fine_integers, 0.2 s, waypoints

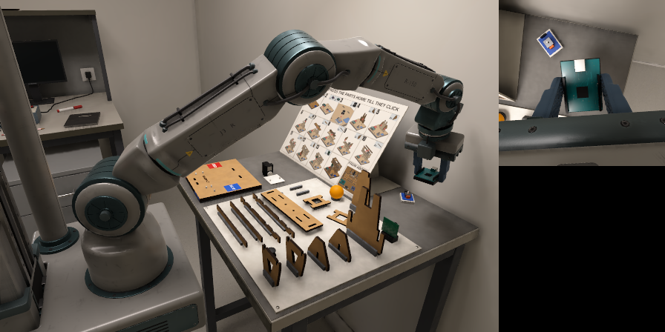R 780 -83 1000, 31 9 -95, 29 -96 0, 47. Base. Camera 63 -554 1370, 38 82 -43, 90 -43 -1
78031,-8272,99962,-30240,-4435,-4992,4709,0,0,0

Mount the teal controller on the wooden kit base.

73984,-6252,103648,-29811,-5980,-4922,3717,-6,-1,0
